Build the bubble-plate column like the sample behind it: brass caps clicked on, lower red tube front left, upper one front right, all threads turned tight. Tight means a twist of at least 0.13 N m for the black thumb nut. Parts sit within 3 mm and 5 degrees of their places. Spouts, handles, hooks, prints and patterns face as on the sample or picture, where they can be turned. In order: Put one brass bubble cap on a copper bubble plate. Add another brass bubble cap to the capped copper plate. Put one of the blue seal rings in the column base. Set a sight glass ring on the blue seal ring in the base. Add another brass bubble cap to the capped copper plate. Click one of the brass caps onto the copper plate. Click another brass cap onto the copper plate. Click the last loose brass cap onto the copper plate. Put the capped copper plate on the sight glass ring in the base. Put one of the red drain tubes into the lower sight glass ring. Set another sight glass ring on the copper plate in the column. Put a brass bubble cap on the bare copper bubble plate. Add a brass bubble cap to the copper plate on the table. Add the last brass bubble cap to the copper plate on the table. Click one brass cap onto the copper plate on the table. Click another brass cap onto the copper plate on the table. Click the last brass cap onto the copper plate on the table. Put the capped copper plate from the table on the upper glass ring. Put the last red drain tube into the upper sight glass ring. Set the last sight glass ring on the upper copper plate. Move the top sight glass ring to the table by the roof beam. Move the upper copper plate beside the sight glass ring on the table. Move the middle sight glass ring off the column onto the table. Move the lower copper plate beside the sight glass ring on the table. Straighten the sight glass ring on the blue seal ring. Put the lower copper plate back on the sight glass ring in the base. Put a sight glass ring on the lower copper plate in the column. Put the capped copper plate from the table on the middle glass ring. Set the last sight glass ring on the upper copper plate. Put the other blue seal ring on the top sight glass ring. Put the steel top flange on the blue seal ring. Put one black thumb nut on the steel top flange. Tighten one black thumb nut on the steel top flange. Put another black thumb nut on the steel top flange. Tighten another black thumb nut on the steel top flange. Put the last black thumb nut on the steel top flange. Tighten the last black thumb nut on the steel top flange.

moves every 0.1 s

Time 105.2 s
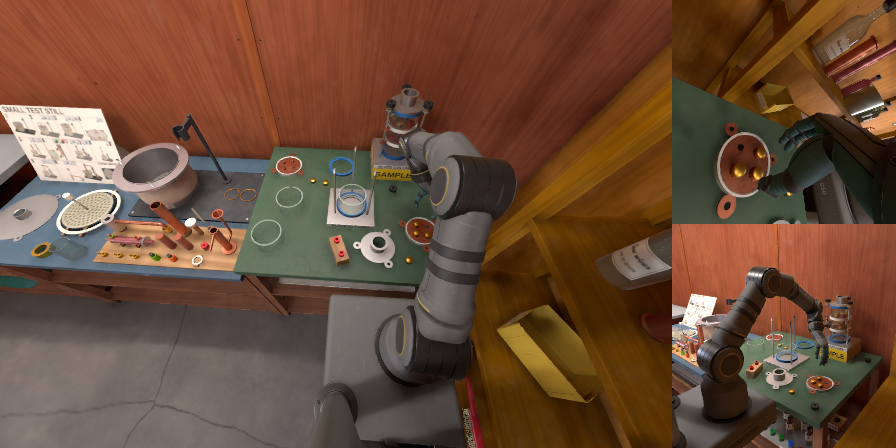C557 R568641353494599487577496437048t513506605i517568605m504565606e545561304

Rt500505500i500495500m500494500
Rt500505500i500495500m500494500
Rt500505500i500495500m500494500
Rt500505500i500495500m500494500
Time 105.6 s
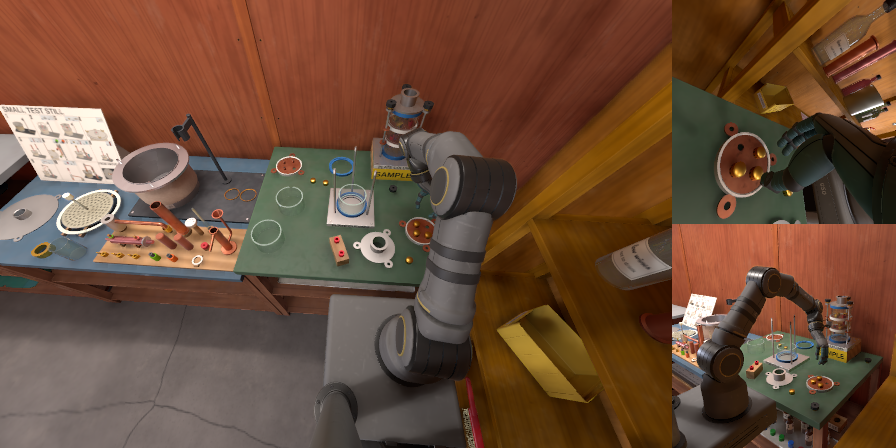C557 R568641353494599487577496437035t513512605i517561605m504557606e545561304

Rt500505500i500495500m500494500
Rt500505500i501495500m500494500
Rt500505500i501495500m500494500
Rt500505500i500495500m500494500
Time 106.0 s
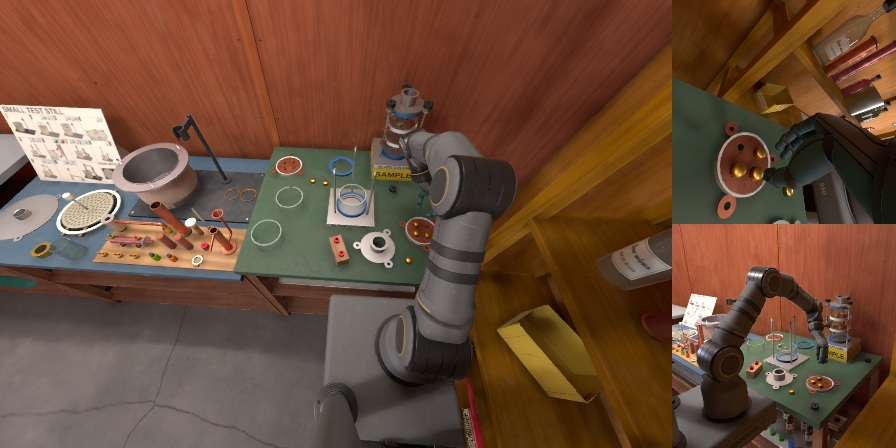C557 R568641353494599487577496437024t513517605i518556605m504551606e545561304

Rt500506500i500495500m500494500
Rt500506500i500495500m500494500
Rt500506500i500495500m500495499
Rt500506500i500495500
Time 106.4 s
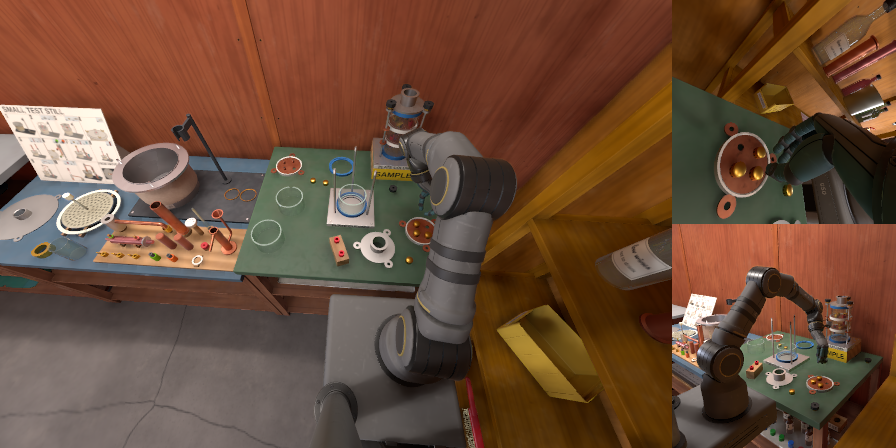C557 R568641353494599487577496437010t513524605i518549605m504543606e545561304

Rt500506500i500494500
Rt500506500i500494500
R500498500t500501500i500501500m500509500
R501495500500502500500t500493500i500512500m500514500
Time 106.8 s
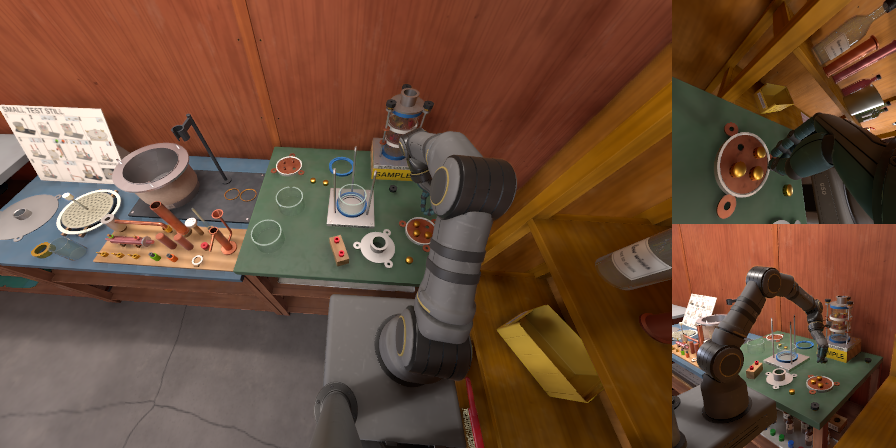C557 R568641353494599487577496437001t513530605i518545606m504543605e545561304

R502492499500504500500t500487499i500517499m500519500
R505501497500510499500t500483500i500520499m500516501
R508512495499515499500t500482500i500520499m500518500
R511522493499520499500t500481500i500519499m500519500
